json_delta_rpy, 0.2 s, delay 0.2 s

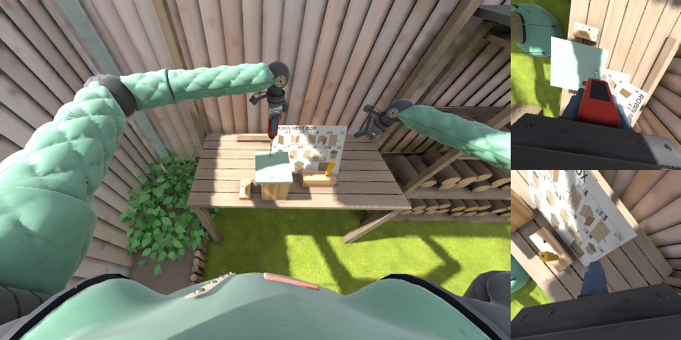R 803 -517 1064, 36 24 -90, 86 -45 22, 0. L 747 -82 1166, -1 -2 -100, 100 0 -1, 42. Base. Head 0 52. Camera 142 -6 1639, 61 0 -79, 0 -100 0

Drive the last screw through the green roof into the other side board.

{"left": {"position": {"x": -0.1, "y": 0.3, "z": -5.3}, "grip": 0.30}}
